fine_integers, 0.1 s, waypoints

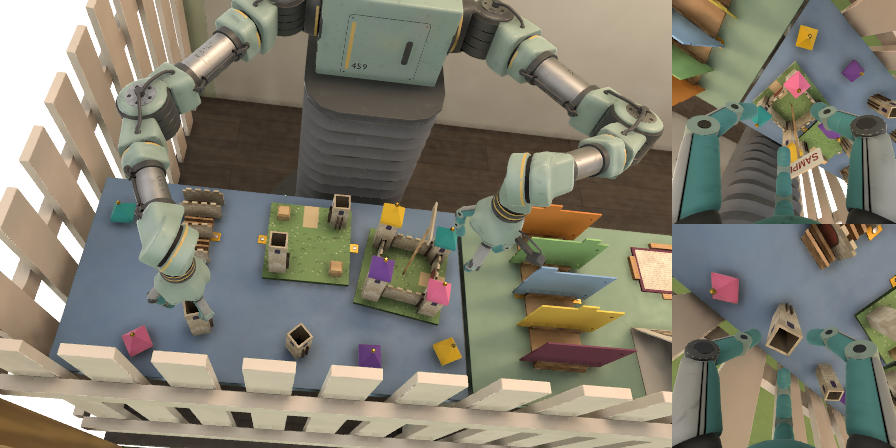R 609 -338 164, 0 0 -100, -29 96 1, 59, tips 0 -38 146, 32 19 146, -33 19 146. L 505 197 287, 0 0 -100, 92 -39 0, 68, tips 0 42 147, 36 -21 147, -36 -21 147. Base. Camera 952 -149 1129, -49 8 -87, -4 99 11
60854,-33794,16350,4639,-31046,-77,5898,0,-3771,14616,3212,1881,14628,-3262,1859,14639,50508,19749,28733,-26122,-17365,21,6825,0,4222,14706,3635,-2121,14673,-3634,-2119,14672,0,0,0

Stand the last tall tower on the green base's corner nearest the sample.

60881,-33858,15945,4667,-31088,-26,5841,0,-3777,14612,3160,1845,14618,-3281,1861,14636,50489,19764,28739,-26241,-17199,0,6887,0,4257,14644,3691,-2155,14675,-3692,-2154,14674,7,-15,-4
